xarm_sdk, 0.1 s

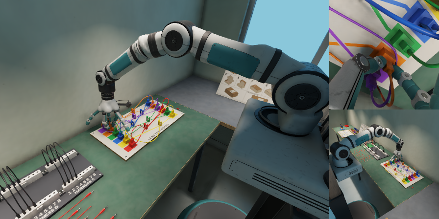R 732 68 812, -9 10 -99, 31 95 7, 78, tips 0 -8 146, 112 -37 129, 6 17 149, -67 92 131, -54 -17 147. Base. Camera 162 532 1367, 41 -74 -54, -85 -52 7
arm.set_servo_cartesian([731.7, 68.4, 811.7, 176.1, -6.5, 162.1])
arm.set_gripper_position(418)
arm.move_thumb(0.0, -8.3, 146.2)
arm.move_index(112.3, -37.2, 128.8)
arm.move_middle(6.2, 17.2, 149.0)
arm.move_ring(-67.0, 92.3, 131.3)
arm.move_little(-54.3, -17.4, 146.7)
base.move(0.0, 0.0, 0.0)

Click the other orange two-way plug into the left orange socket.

arm.set_servo_cartesian([731.5, 68.6, 812.8, 176.2, -6.5, 162.0])
arm.set_gripper_position(338)
arm.move_thumb(0.0, 0.6, 142.3)
arm.move_index(111.1, -35.6, 129.8)
arm.move_middle(1.2, 0.8, 141.0)
arm.move_ring(-68.6, 94.6, 128.8)
arm.move_little(-54.2, -17.4, 146.8)
